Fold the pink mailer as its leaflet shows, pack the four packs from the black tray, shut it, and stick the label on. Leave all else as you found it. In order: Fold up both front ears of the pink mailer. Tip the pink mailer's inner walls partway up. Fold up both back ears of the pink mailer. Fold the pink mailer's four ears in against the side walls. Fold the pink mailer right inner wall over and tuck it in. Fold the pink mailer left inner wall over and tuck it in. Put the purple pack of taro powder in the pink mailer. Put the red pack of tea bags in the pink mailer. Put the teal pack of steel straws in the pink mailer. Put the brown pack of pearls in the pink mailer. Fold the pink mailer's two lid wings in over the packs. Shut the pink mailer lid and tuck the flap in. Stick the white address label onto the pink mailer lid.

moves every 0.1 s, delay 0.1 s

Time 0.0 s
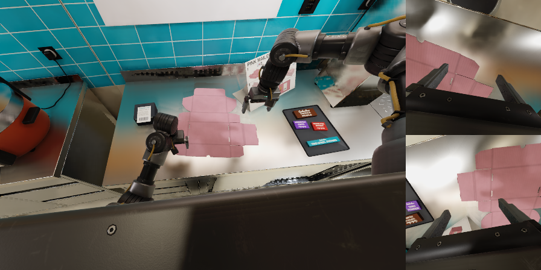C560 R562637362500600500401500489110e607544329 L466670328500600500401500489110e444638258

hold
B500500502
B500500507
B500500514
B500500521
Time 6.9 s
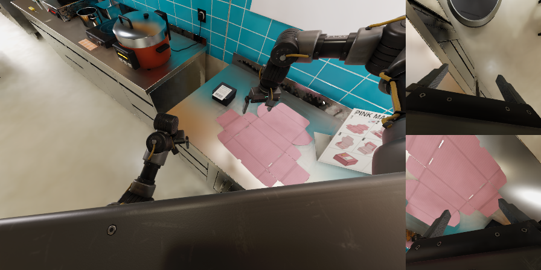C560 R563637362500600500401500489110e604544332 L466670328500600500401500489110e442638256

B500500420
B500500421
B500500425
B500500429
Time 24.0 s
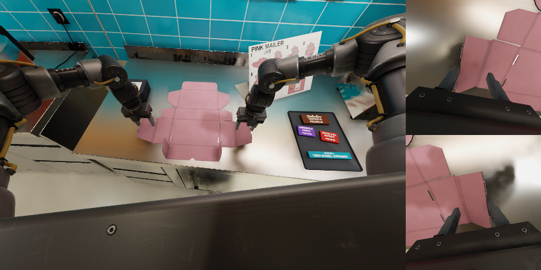C560 R548649346496600501600504495062e601547333 L432649351504600501600496495063e388559312

R470490502 L529491499
R495502501 L505503501
R521512501 L479513503
R530514502 L471514505
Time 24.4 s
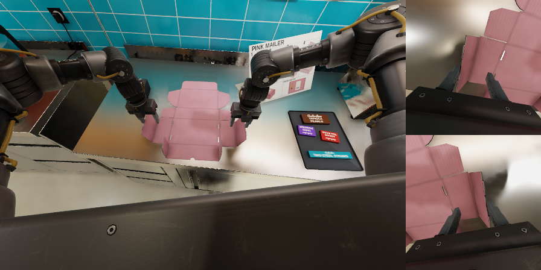C560 R544645346495600501600505496061e596542335 L437645351505600500600495495061e392554315

R523508506 L478508509
R510500516 L492500518
R497495527e489494505 L505495526
R487495536e476494510 L517495534
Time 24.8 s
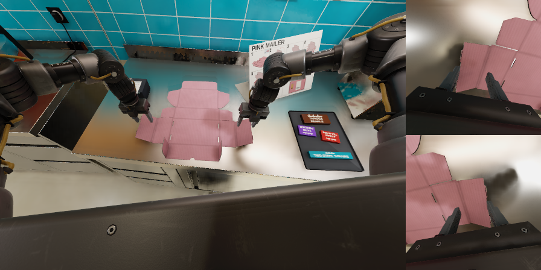C560 R551647350493600501600507496060e604545331 L430647356507600500600493495060e388556312

R481498540 L524498538
R476504539 L529504536
R472508536 L531508533
R472510530 L530510527
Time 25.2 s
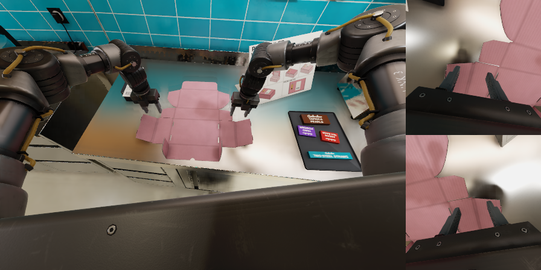C560 R543648365493600500600507496060e592545335 L440648370507600499600493495060e405556319

R477508523 L525508521
R486505513 L515505512
R495502505 L506502505
hold
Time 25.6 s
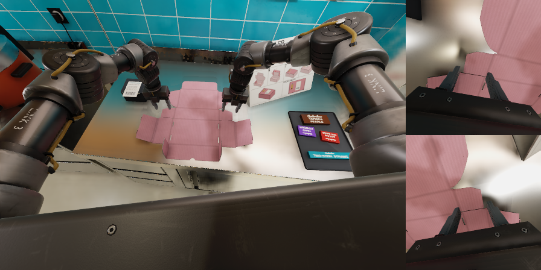C560 R535651373493600500600507496060e579549338 L449651378507600500600493495060e425560323

hold
hold
R500517500 L500517500
R501532500 L500532500
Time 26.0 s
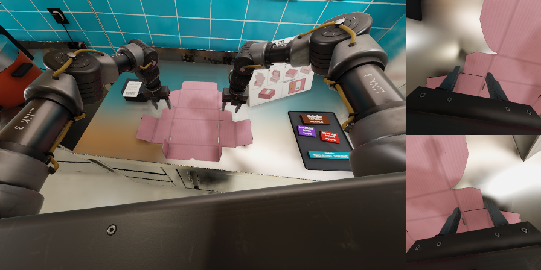C560 R535651374493600501600507496060e579549338 L449651378507600500600493495060e425560324

R501533500 L501534499
R500521501 L501521501
R495509500 L505509500
R491501499 L509502499
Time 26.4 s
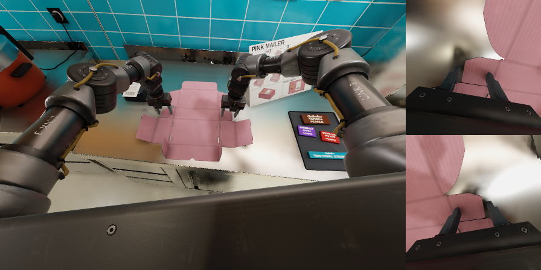C560 R535662373493600501600507496060e577557338 L449662378507600500600493495060e430568322

R488501500 L513502499
R489500501 L512501500
R491497501 L510497500
R491492501 L510493500
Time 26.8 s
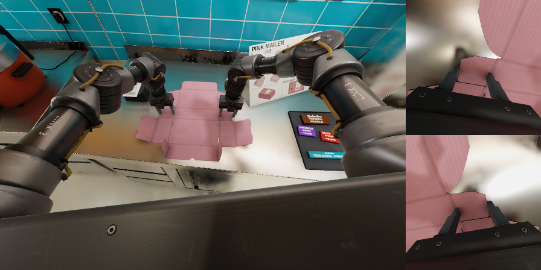C560 R533662374495600501600505495063e574558339 L451662378505600500600495495063e434568323

R490486500 L511487499500500497507
R487481499 L513482498
R482475500500499505507 L518476498499501495500
R476472500500499508490e503482502 L524474498499501493490
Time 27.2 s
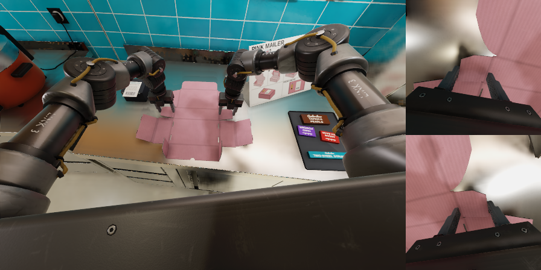C560 R532656374496600501600504495063e573555339 L452656378505600500600496496063e431565323

R471475501500499512500 L529476498499500489500
R469483501501500515500 L531484498499500485500
R465494501500499519494 L534495498498501480493
R465503501500499522489 L534504498498501478489
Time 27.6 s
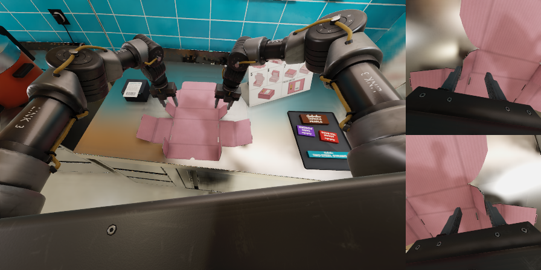C560 R523645376484599502599516495052e575548340 L460645379516599501599484496051e428558326

R466512501500499522500 L535512498497501477500
R470519501499500520497 L533519498497500479497
R473526501499500517500 L528527499498500483500
R473519504500500514500 L526521501500500487500
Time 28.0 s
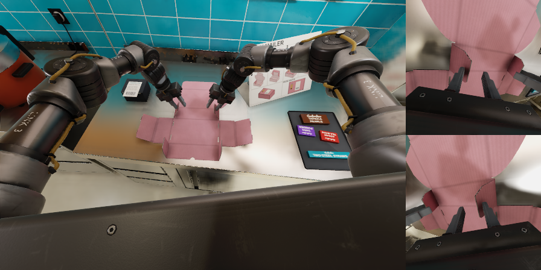C560 R510648375459591502591541496040e582555338 L473648377542591498591458496040e424563323

R480518499 L519518498500500492500
R487519497501500503500 L513518496
R494516499 L507516498
R498512501 L502512501
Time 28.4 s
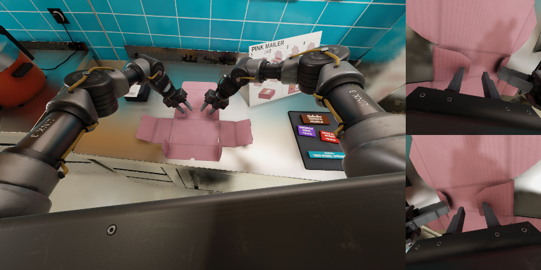C560 R503655375451587502587550496040e580564337 L481656377550587497586450495040e429571322

R500507501 L500507501
R500503501 L500503501
R502490501499500499500 L498490501500500502500
R504474501499500497505 L496474501500500504505
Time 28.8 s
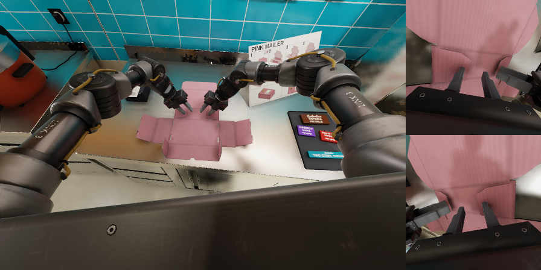C560 R503656375450587503587550497040e579566337 L481656377550587498587450495040e430572322

R506461500500500493500 L494461501500500506500
R508459495499502490500e497460504 L493460497499497508500
R515467482495511488500 L497473490494486507500
R522477468491522486508 L501487484488473505500
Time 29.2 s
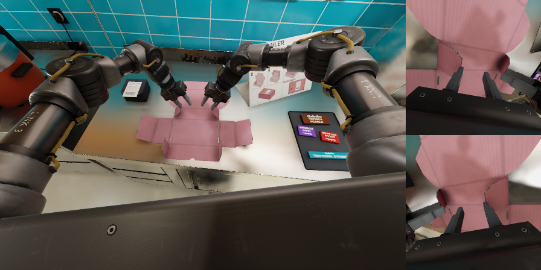C560 R506642374459591502591541493045e580555338 L478643376542591498591458499045e425563323

R525487458489531487500 L504497481485465503500
R522492455490535489510 L506499481485464503507
R520496452491538491500e510496498 L510502480485464502500e491510497
R518499451491539491511 L516506478485464502514e497510497
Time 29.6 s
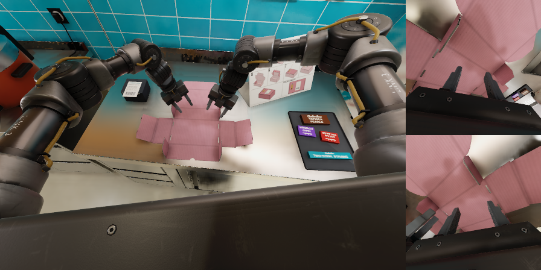C560 R515637357476597503584522451063e585548337 L480641368538593499581467548052e418565322

R516501451491540492500 L524513476485465501500e504516497
R513502450491541492509 L531519475485465500514
R508504449493541492500e485500504 L534524475485465500500
R503505448495541492507 L534524475486465501511
